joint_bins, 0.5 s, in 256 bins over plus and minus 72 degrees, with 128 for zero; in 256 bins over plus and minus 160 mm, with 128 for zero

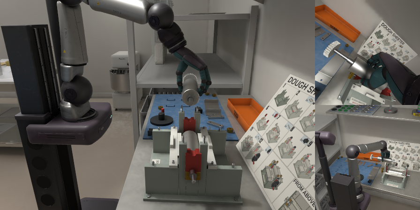R joints 4 4 -18 102 17 47 -30, 489 -113 227, -11 0 -99, 99 0 -11, 43, tips 16 18 124, 20 77 125, 4 77 125, -12 77 121, -28 74 109. Torso joints 575. Base. Camera 450 -843 439, -9 94 -34, 100 8 -2

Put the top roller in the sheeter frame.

149 141 124 127 161 125 83 75 128 128 128 128 128 128 128 128 128 128 128 128 128 128 128 128 128 128 128
